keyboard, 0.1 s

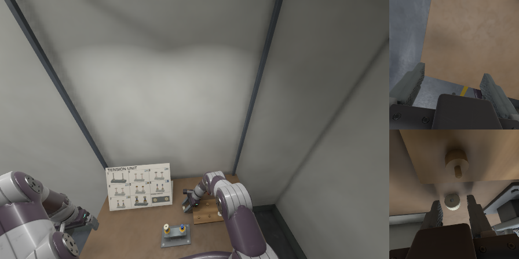R -64 931 435, -56 80 -20, 33 0 -94, 42. L -515 722 240, 0 100 0, 97 0 23, 94. Base. Camera 960, 0 56 83, 100 0 0

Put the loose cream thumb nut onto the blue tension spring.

R> a2 f5
